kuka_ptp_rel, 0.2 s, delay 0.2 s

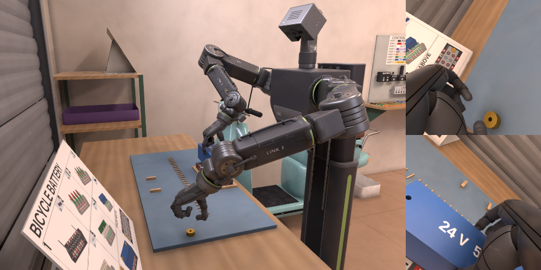R joints 116 15 -123 124 58 -67 120, 438 0 115, 0 3 -100, 100 1 0, 35, tips 13 6 105, 13 70 105, 5 38 53, -9 36 47, -18 35 42. L joints 91 55 -111 72 112 -36 -25, 621 341 54, 0 0 -100, -86 51 0, 18, tips 14 -18 90, 14 -61 92, 5 -36 63, -9 -33 56, -18 -33 50. Torso joints 716. Base. Camera 791 997 461, -29 -92 -26, -95 30 -1

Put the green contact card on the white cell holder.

R: PTP_REL {A1 -0.49, A2 0.21, A3 -0.12, A4 0.07, A5 -0.84, A6 -0.05, A7 0.96}
R: GRIP(20.0)
L: GRIP(18.7)
